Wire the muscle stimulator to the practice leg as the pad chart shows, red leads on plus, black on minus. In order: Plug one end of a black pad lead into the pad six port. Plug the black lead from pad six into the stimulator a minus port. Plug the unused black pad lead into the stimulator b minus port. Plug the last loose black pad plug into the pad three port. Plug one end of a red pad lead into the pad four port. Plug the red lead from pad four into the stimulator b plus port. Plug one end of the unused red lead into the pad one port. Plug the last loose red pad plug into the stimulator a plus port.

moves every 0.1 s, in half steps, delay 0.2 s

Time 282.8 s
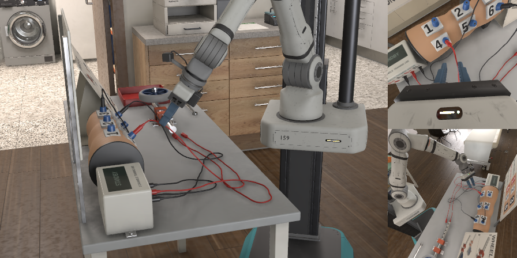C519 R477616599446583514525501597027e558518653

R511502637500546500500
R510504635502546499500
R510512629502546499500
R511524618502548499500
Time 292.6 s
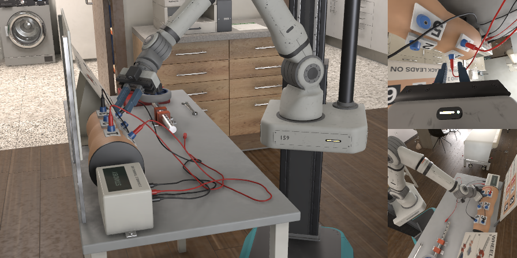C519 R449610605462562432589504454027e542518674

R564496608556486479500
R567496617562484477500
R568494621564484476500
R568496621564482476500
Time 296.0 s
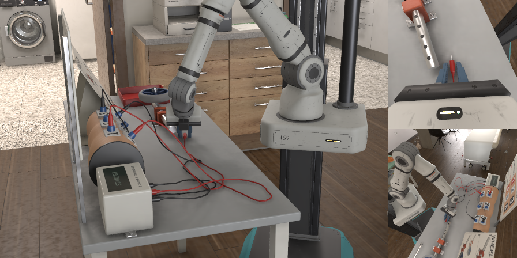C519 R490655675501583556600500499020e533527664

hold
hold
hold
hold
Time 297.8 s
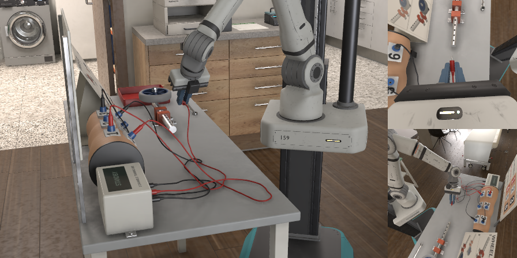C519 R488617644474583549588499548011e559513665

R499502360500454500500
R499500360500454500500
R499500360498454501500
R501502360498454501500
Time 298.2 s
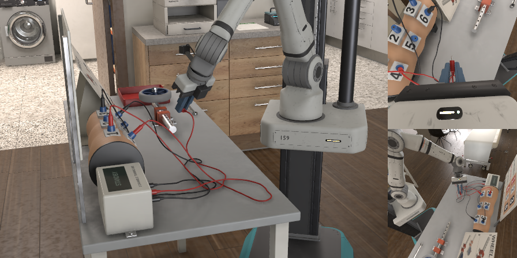C519 R488616620461583540571499570011e560516657

R501504360498454501500
R499512360498454501500
R500522364498454501500
R502538370498452501500
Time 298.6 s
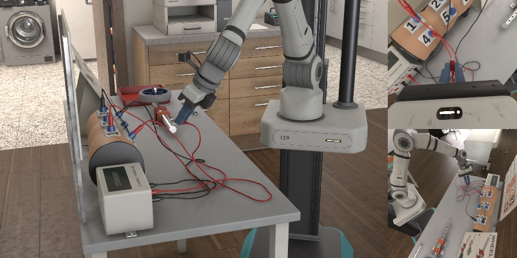C519 R488616592450583526546499589011e560521646

R501552374500452500500
R500564377500452500500
R500570377498454501500
R500572385498456501500
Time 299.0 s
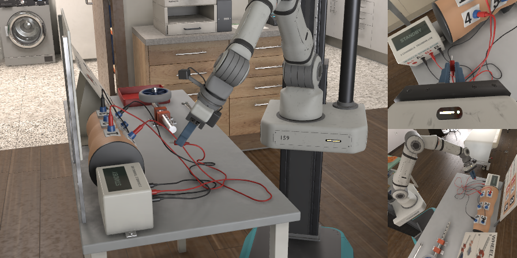C519 R488623566445583509515499599011e558530633

R496570397498460501500
R487562418498468501500
R479554439498478499500
R476542463498488499500
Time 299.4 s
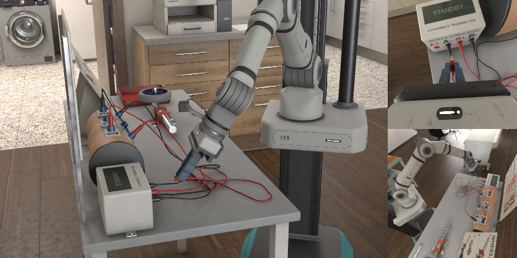C519 R488638540445583491482499598011e555547619

R475532480
R484516495
hold
hold
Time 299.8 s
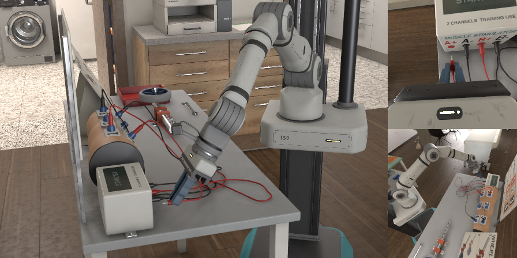C519 R484646533446583486474500597011e552553616

hold
hold
R493500498500498500500
R485502498
R482502497
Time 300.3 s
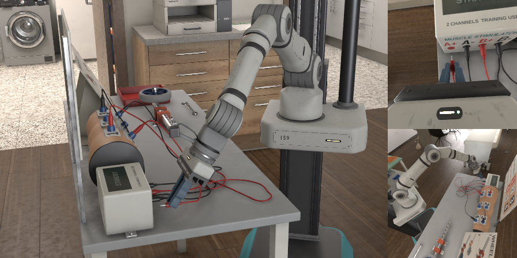C519 R483646533446583486474500597011e551554615

R485500498502500499500
R486498496
R484500496
R480500496
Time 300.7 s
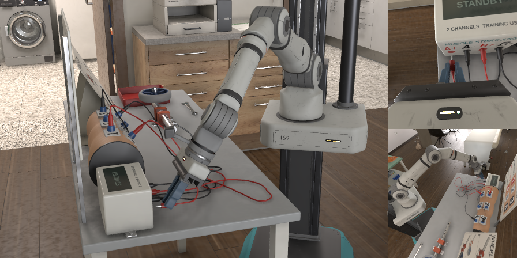C519 R480646532447583486474500596011e549556615

R475498493
R470498492
R469498493498500501500
R473498494
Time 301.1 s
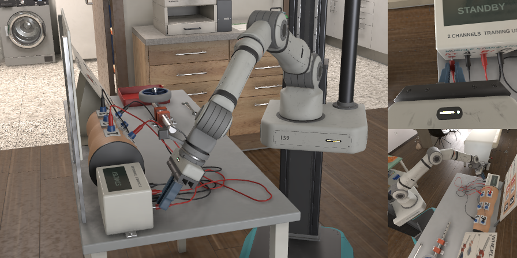C519 R476647531447584486474499596011e547559614

hold
hold
R491498499
R501498502
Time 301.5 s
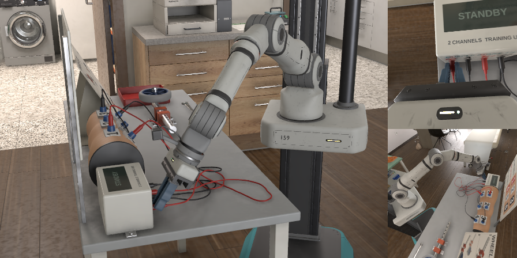C519 R475647531448585486474500596011e546560614

R502498501
hold
hold
R502498501500500500513
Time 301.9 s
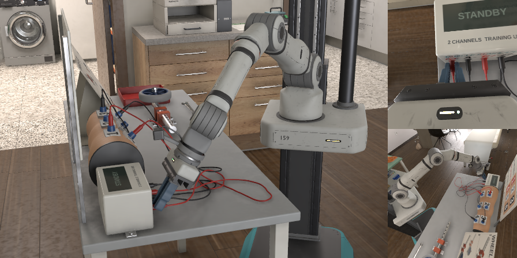C519 R475647531447584485473500596011e547559614

hold
hold
hold
hold
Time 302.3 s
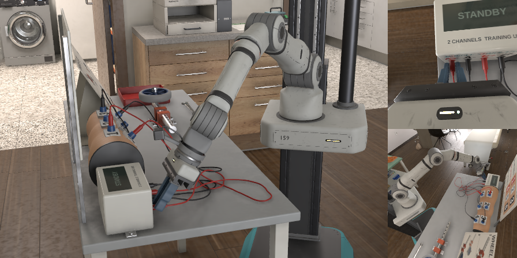C519 R475647531447584485474500596020e547559614

hold
R505492503
R514478504
R527460506500500500536
R539446511
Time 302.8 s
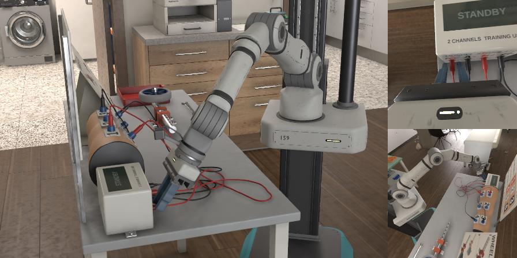C519 R475646531447584485474500596024e547559614

R553432515
R564420518
R571414520
R573412521
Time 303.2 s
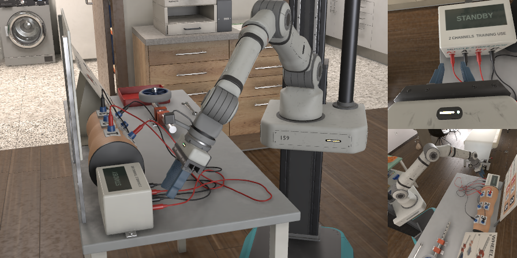C519 R483636533447583485473500596045e552549618

R573412521
R571416520
R564426518
R553438515
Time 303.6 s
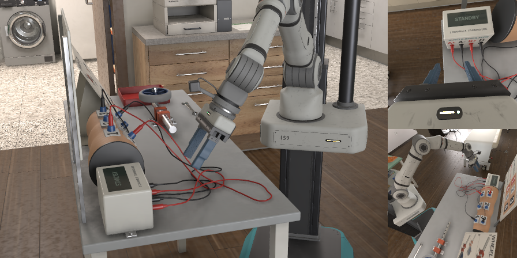C519 R497619537447583485473500596060e562536626

R536458510
R516480505
R502496501
hold
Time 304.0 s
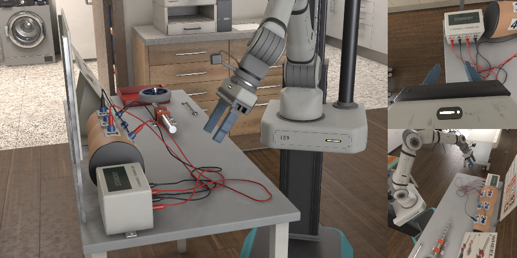C519 R508606540447583485473500596060e568528632

hold
hold
hold
hold
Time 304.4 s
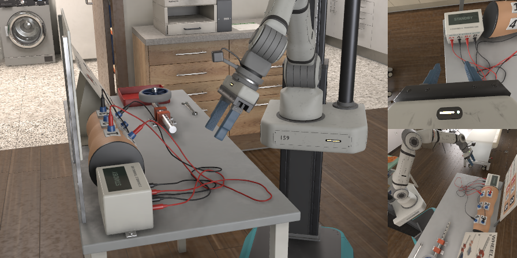C519 R508606540447584485474500596060e568528632

hold
hold
hold
hold
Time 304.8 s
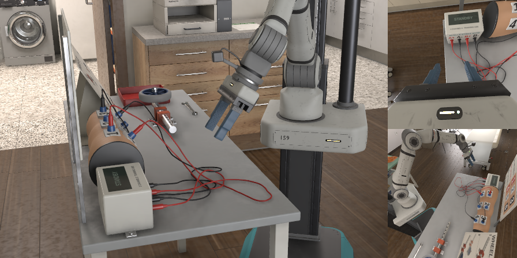C519 R508606540447584486474500596060e568528632

hold
hold
hold
hold
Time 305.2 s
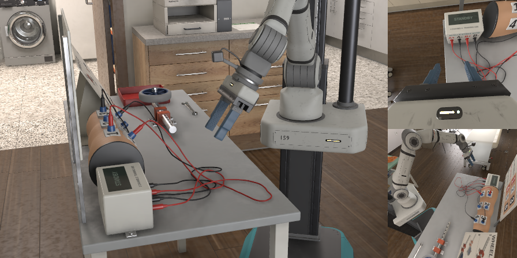C519 R508606540447584486474500596060e568528632

done
